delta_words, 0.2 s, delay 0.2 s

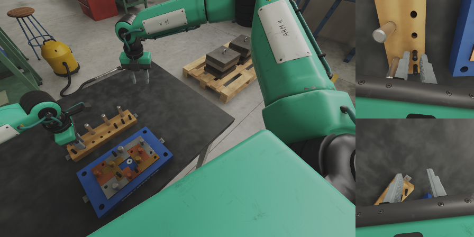R -161 422 531, -1 100 0, 100 1 1, 45. L -369 514 272, 0 100 0, 51 0 -86, 20. Base. Camera 570, 0 79 61, 100 0 0

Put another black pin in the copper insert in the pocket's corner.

R right 0 L right 1 down 7 away 1 tipaway 0 B500500500
